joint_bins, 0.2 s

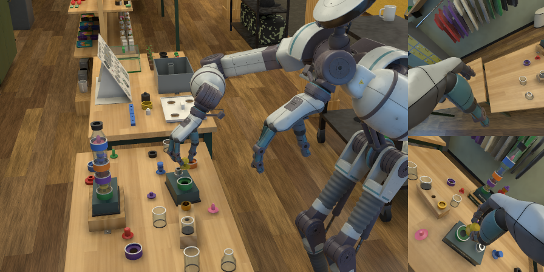R joints 82 57 -65 126 40 -79 63, 653 -184 172, 0 0 -100, 100 5 0, 22, tips 21 36 153, 34 79 154, 9 78 154. L joints 102 75 -44 110 77 -89 30, 663 459 502, 1 0 -100, -100 0 -1, 119, tips 22 14 152, 30 -130 154, 6 -130 154. Torso joints 450. Base. Camera 1311 1374 1123, -38 -81 -45, -90 43 -1

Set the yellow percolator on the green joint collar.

127 125 127 126 125 128 128 15 128 128 128 128 128 128 128 128 128 128 128 128 128 128 128 128 255 128 128 128 128 128 128 128 128 128 128 128 128 128
